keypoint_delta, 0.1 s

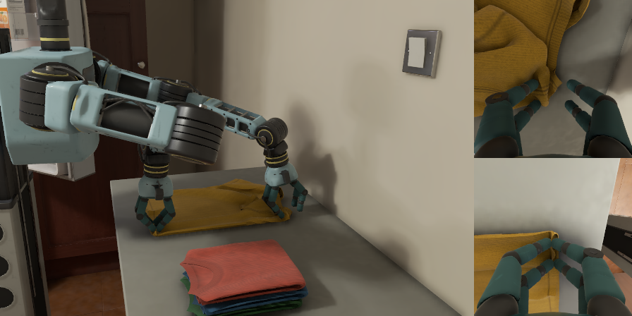R -201 489 972, -6 100 -3, -96 -7 -29, 0, tips 19 -9 128, 19 5 127, -19 8 129, -19 -6 128. L 148 484 1076, 24 97 3, 92 -24 30, 41, tips 19 28 131, 19 -29 131, -19 -27 131, -19 27 131. Base. Camera 1292, 1 30 95, 100 -2 0

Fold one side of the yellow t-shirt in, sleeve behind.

R500500500t500516492i500477485m500474483r500524485 L500496500509496502495501497t500502500i500494500m500498500r500502500
